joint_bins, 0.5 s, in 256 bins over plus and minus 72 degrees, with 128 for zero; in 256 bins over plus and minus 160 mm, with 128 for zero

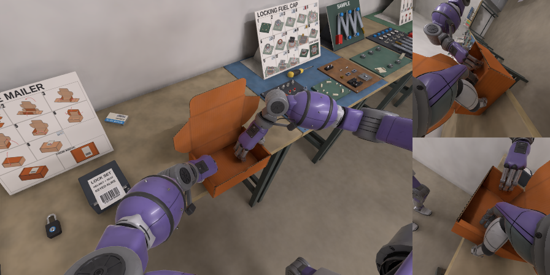R joints 66 32 -55 89 69 -77 -43, 473 -98 845, -2 -22 -98, 9 97 -22, 57, tips 15 11 124, 21 84 125, 4 82 125, -13 78 122. L joints 100 51 -113 99 -62 17 99, 493 114 865, 39 -12 -91, 3 99 -11, 16, tips 16 -36 122, 21 -67 125, 4 -67 125, -12 -67 121. Torso joints 469. Base. Camera 183 341 1520, 51 -39 -77, -57 -82 3

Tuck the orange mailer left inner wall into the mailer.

128 128 128 128 128 128 128 149 128 128 128 128 128 128 128 128 128 128 128 128 123 129 134 127 126 130 128 3 129 121 124 128 129 127 128 128 128 128 131 127 129 128 128 128
